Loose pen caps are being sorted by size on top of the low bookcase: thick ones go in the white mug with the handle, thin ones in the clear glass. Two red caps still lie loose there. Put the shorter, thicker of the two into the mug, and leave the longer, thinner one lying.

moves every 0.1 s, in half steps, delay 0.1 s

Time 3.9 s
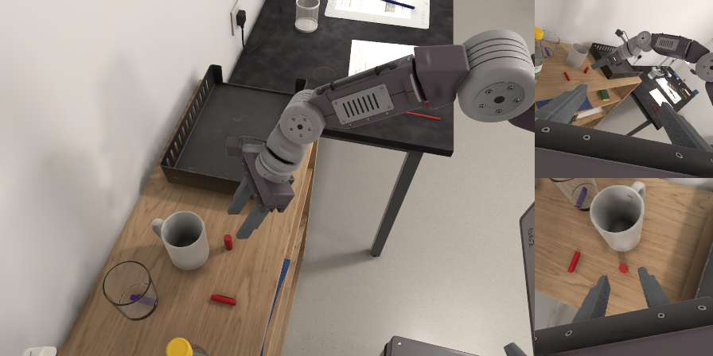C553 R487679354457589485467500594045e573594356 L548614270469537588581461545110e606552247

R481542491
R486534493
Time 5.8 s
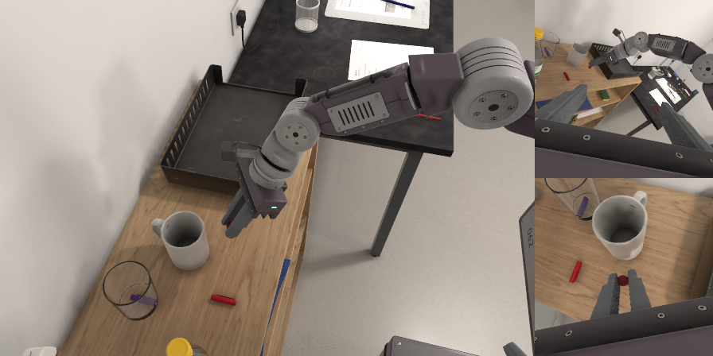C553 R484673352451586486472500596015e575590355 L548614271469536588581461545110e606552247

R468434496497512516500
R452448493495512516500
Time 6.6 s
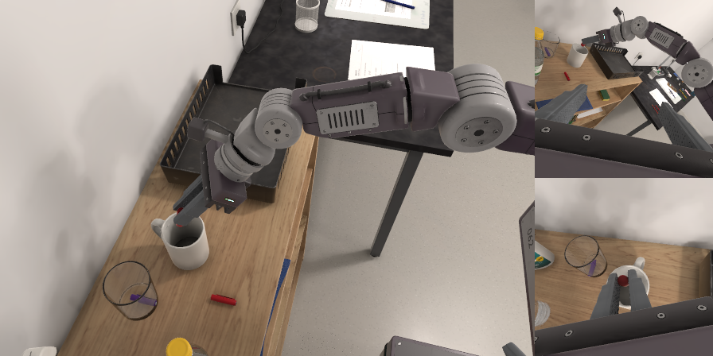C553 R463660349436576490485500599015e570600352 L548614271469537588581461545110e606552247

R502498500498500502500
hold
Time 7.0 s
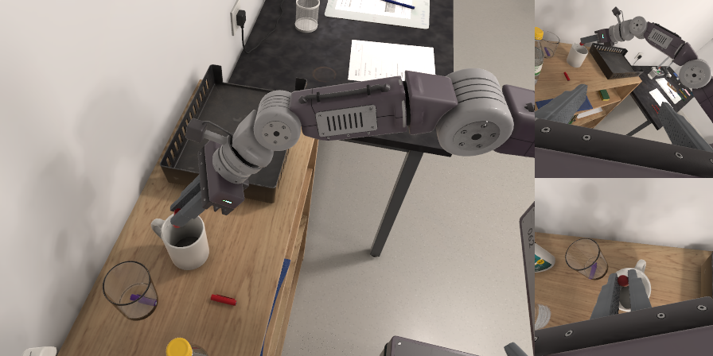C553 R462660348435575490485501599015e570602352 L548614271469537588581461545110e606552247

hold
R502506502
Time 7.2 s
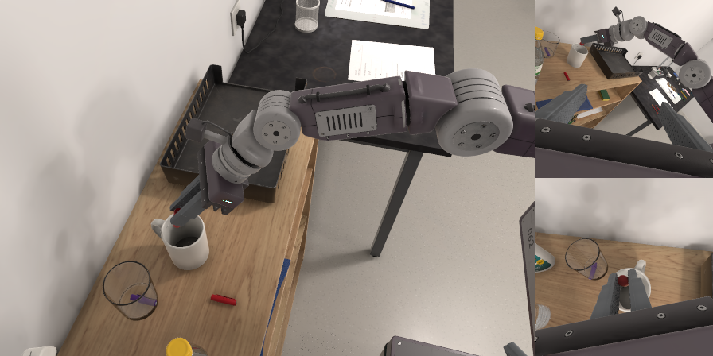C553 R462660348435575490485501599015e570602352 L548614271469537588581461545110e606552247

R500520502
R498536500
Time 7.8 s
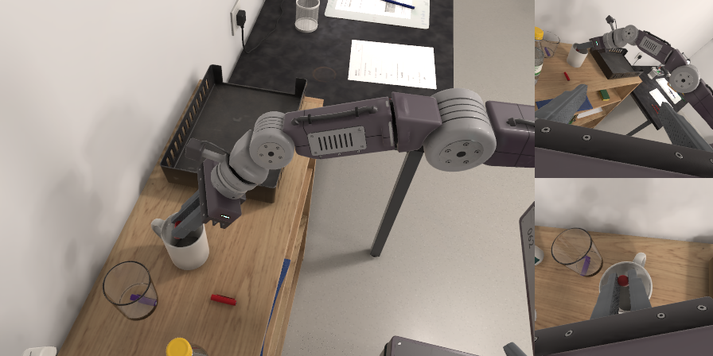C553 R460673348436576490485500599015e568613351 L548614271469537588581461545110e606552247

R496528500
R498518500
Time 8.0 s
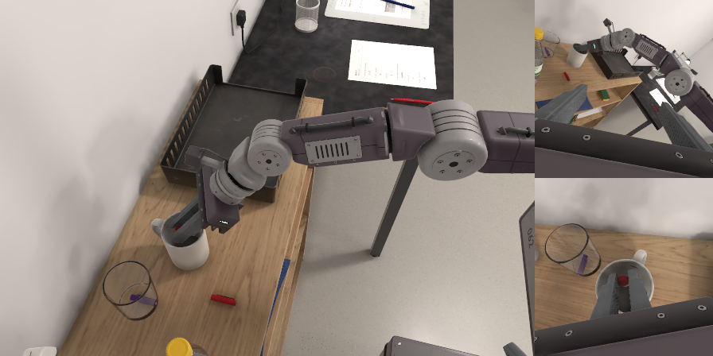C553 R460675348436576491485500599015e567616351 L548614271469537588581461545110e606552247

R500508500
hold
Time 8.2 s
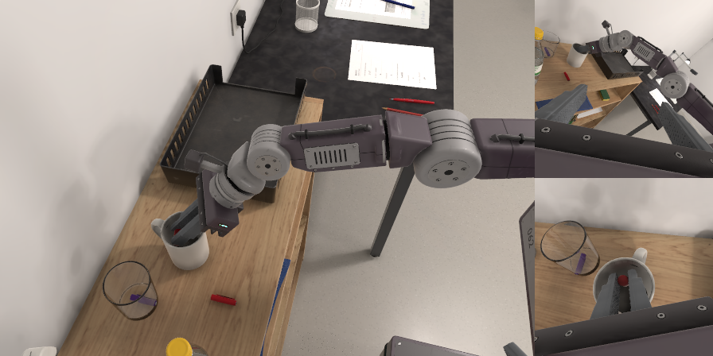C553 R459677348435576491485500599015e567620351 L548614271469537588581461545110e606552247

hold
hold
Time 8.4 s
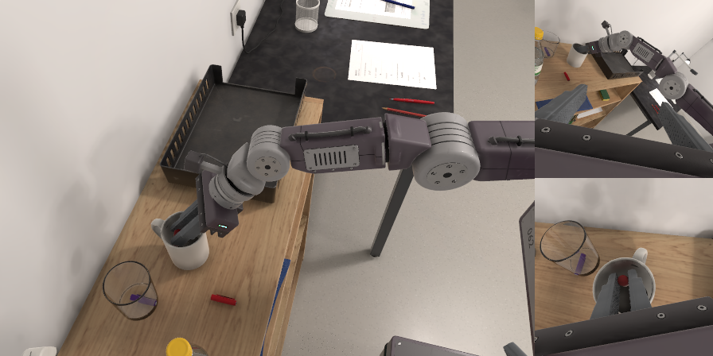C553 R459677348435576491485500599015e567622351 L548614271469537588581461545110e606552247

hold
R504496500500500500510
R504494500498500502505
R508478502
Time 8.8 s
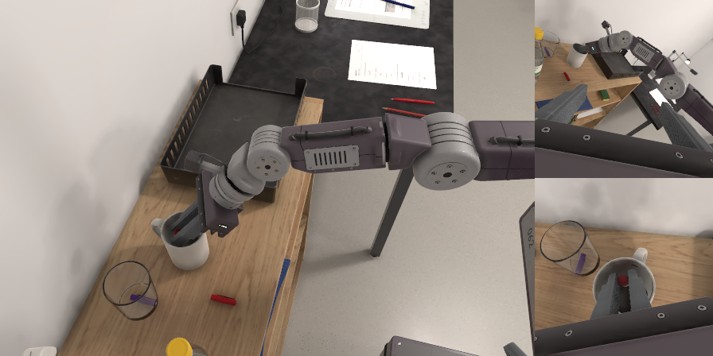C553 R459677348435576490485500599018e567619351 L548614271469537588581461545110e606552247

R512460503
R516442503
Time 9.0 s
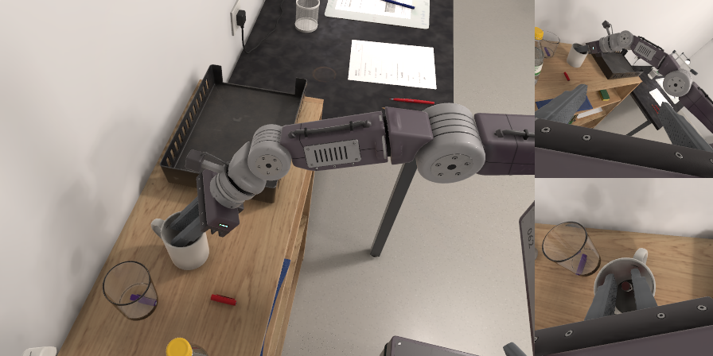C553 R460676348435575490485500599020e567615351 L548614271469537588581461545110e606552247

R520430503500500500534
R534418506
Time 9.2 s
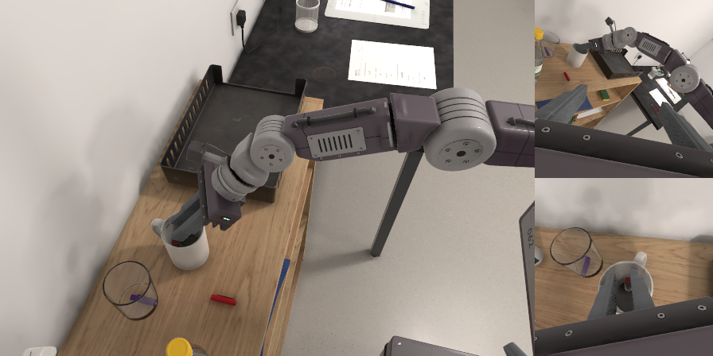C553 R461668348434575490485500599020e569604352 L548614271469536588581461545110e606552247

R553412509500500498540
R569414510500500498540
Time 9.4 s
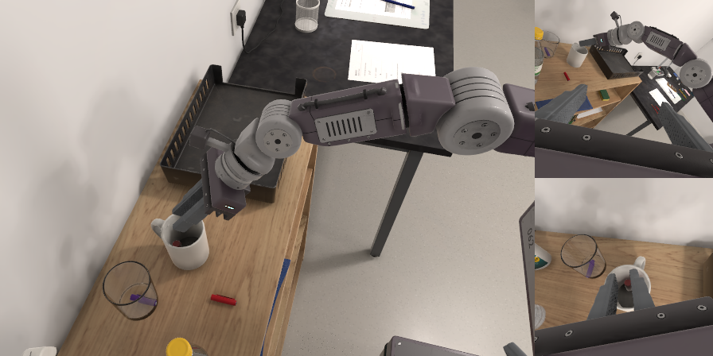C553 R465660349434575490485500599038e574592352 L548614271469536588581461545110e606552247

R575424510500500498540
R565442510500500498540
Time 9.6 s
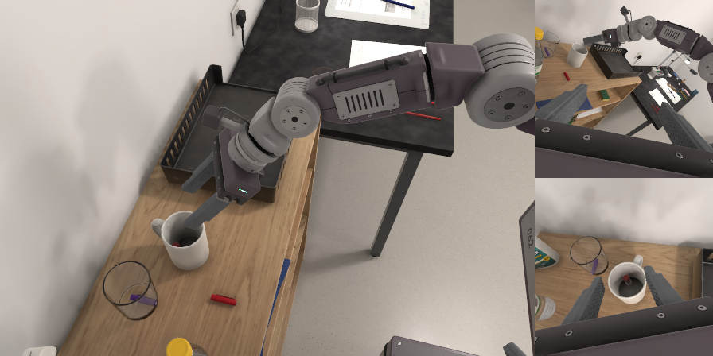C553 R470653350434575490485500599062e577586352 L548614271469536588581461544110e606552247

R545462507500500498518
R522482505
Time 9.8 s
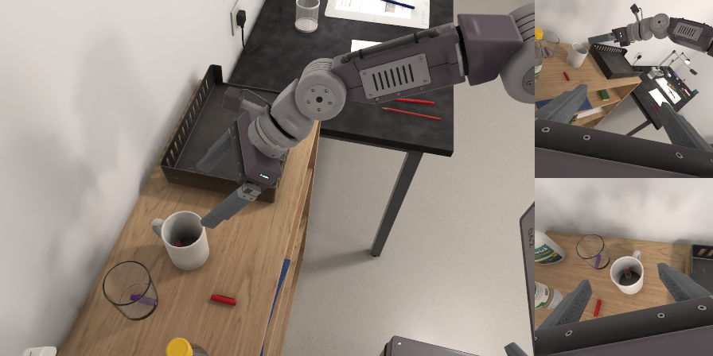C553 R478645351434575490486500599109e585575352 L549614271469536588581461545110e606552247

hold
hold
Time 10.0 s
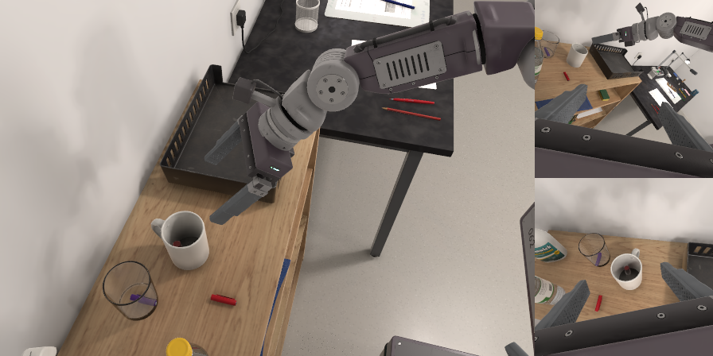C553 R480644351435575490486500599110e585575352 L548614271469536588581461545110e606552247

hold
hold
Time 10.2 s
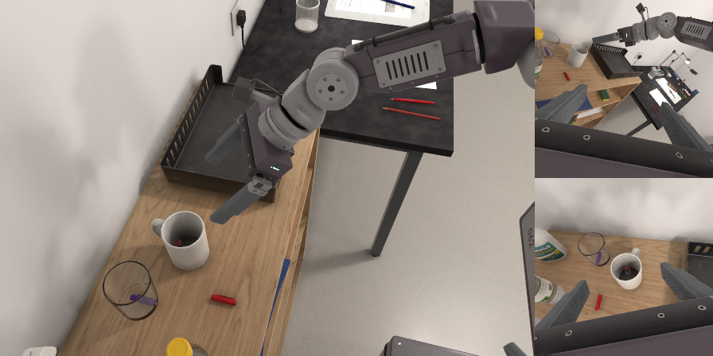C553 R480644351435575490485500599110e585575352 L548614271469537588581461545110e606552247

hold
hold
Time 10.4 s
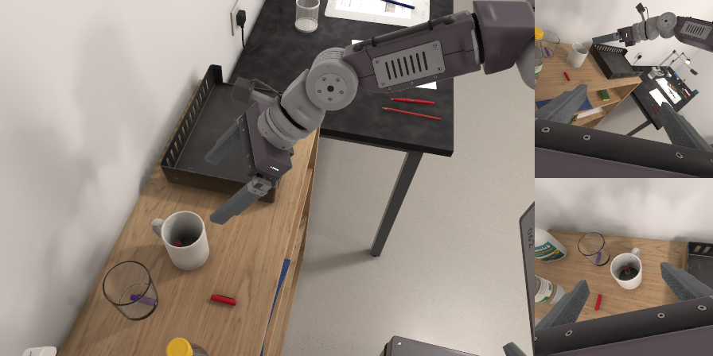C553 R480644351435575490485500599110e585575352 L548614271469537588581461545110e606552247

hold
hold
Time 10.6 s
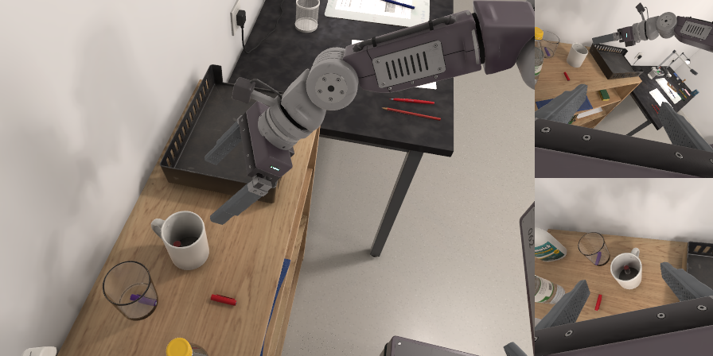C553 R480644351435575490485500599110e585575352 L548614271469537588581461545110e606552247

hold
hold
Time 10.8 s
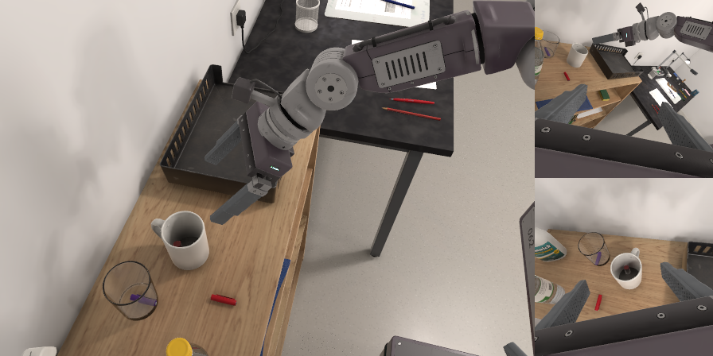C553 R480644351435576490485500599110e585575352 L548614271469537588581461545110e606552247

hold
hold
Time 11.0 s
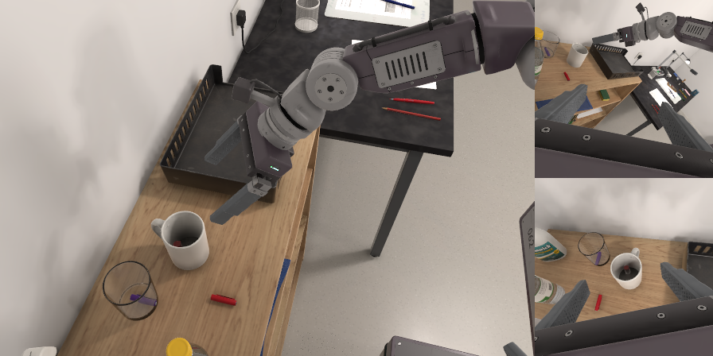C553 R480644351435576490485500599110e585575352 L548614271469537588581461545110e606552247

hold
hold
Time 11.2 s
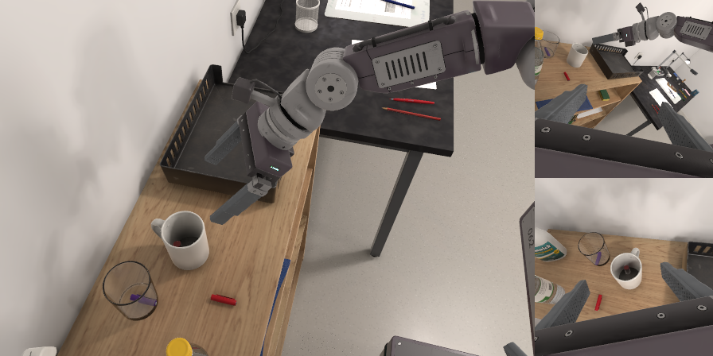C553 R480644351435576490485500599110e585575352 L548614271469537588581461545110e606552247

hold
hold
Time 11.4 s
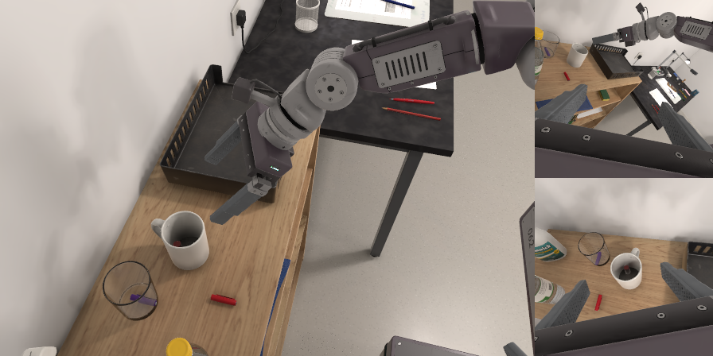C553 R480644351435576490485500599110e585575352 L548614271469537588581461545110e606552247

hold
hold
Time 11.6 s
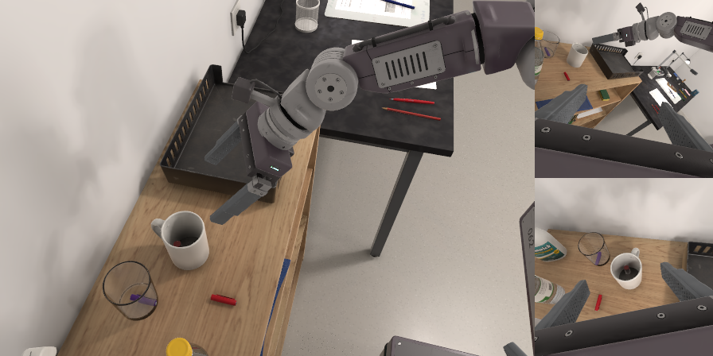C553 R480644351435576490485500599110e585575352 L548614271469537588581461545110e606552247

done
